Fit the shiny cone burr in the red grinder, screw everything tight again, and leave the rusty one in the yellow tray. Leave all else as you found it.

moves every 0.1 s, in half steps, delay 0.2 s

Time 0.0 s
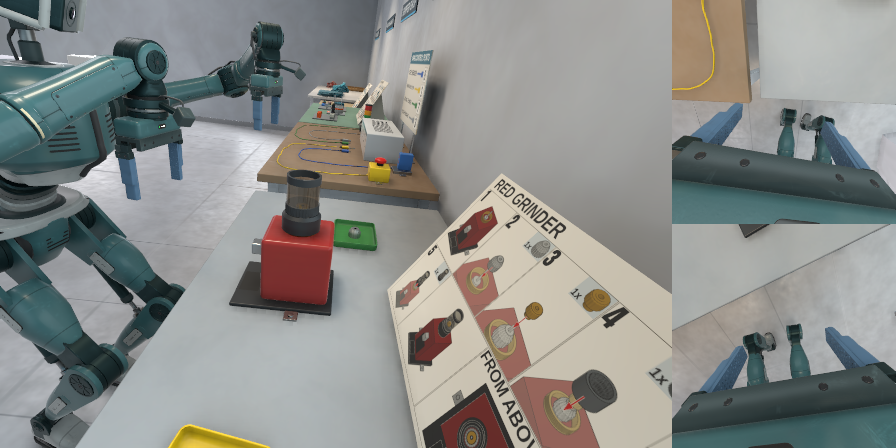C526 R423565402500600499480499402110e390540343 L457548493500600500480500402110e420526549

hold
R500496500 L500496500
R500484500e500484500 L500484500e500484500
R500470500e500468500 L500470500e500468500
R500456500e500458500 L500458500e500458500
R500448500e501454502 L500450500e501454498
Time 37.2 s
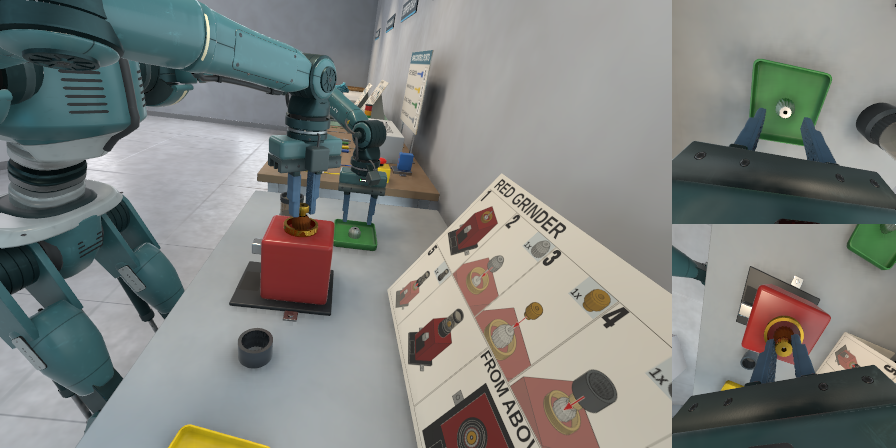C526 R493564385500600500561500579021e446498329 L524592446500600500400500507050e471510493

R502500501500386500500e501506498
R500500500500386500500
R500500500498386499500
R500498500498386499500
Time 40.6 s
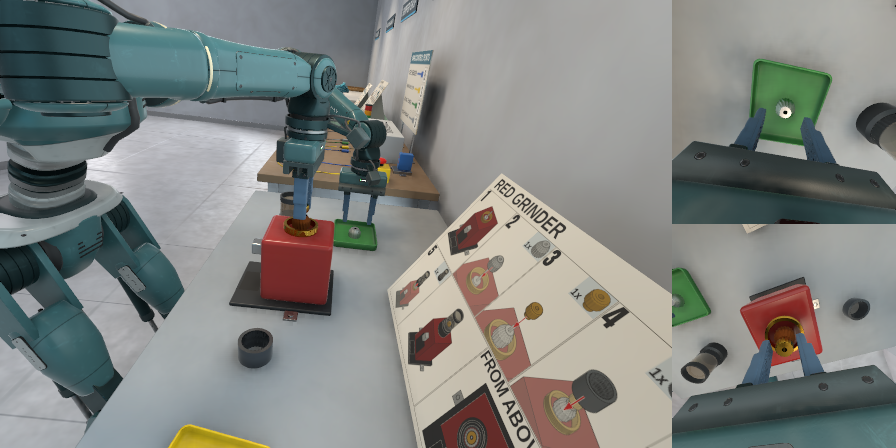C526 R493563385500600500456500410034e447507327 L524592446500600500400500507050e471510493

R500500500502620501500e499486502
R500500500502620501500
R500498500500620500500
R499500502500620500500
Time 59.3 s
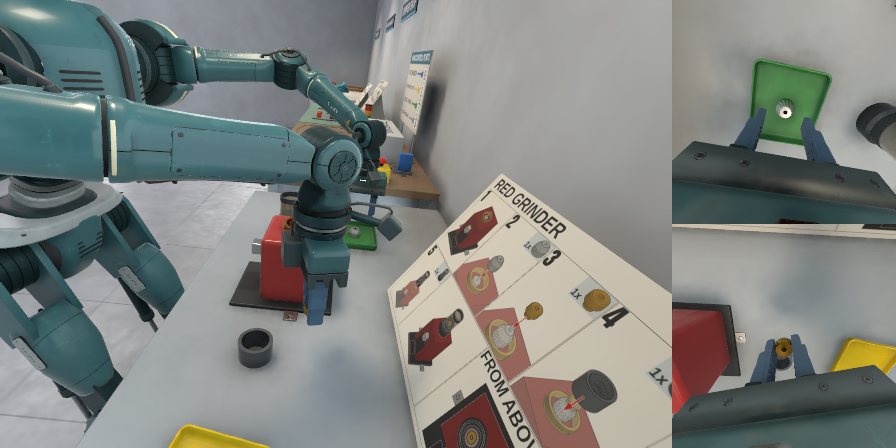C526 R502588341499600500521500402021e436522309 L524592446500600500400500507050e471510494

R500550500
R500526500501500498518
R500510500
hold
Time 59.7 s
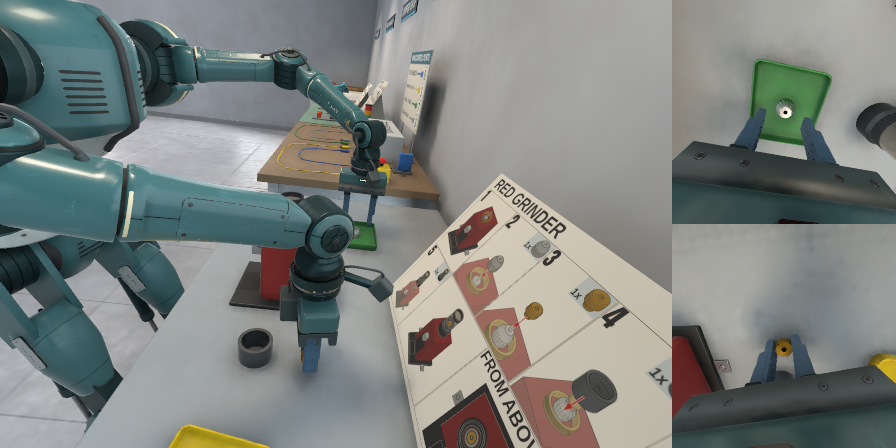C526 R502603340500600500516500401021e437528310 L524592446500600500400500507050e471510494

hold
hold
hold
R500476500
R500448500
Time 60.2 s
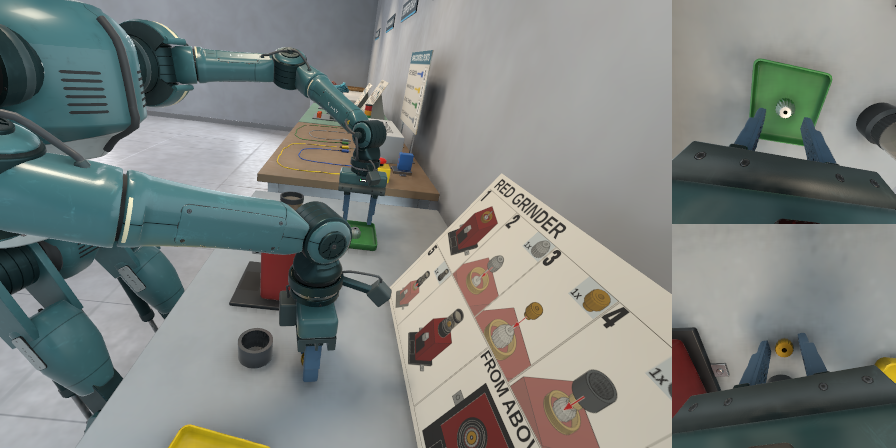C526 R502604340500600500516500401039e436528310 L524592446500600500400500507050e471510493

R501412504
R497388510499500502503
R496374522
R492378535500500500504
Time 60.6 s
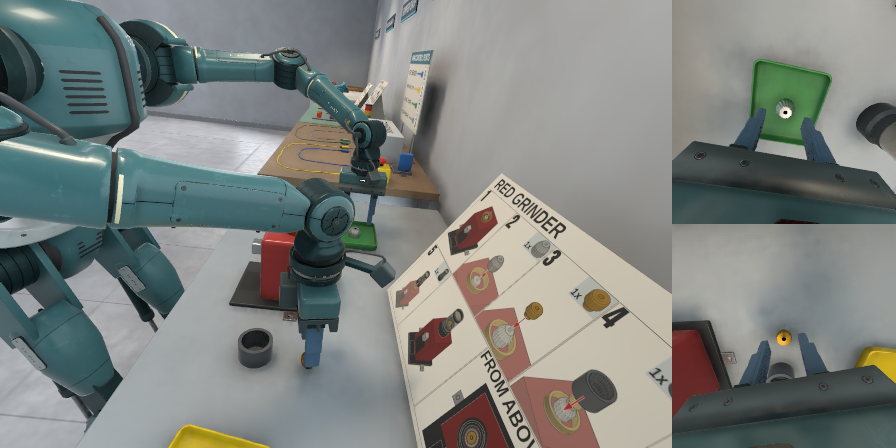C526 R502590341501600500516500401039e436520308 L524592446500600500400500507050e471510493

R487390559
R483406578e521450529
R480428601e527456542
R478452615499500502504
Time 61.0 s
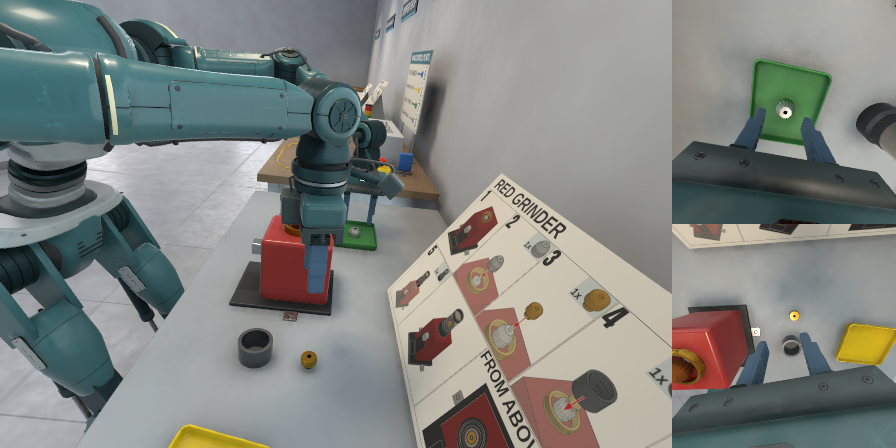C526 R499562353501600500516500401045e438508311 L524592446500600500400500507050e471510493

R476478622
R477502620
R482538589
R490564553
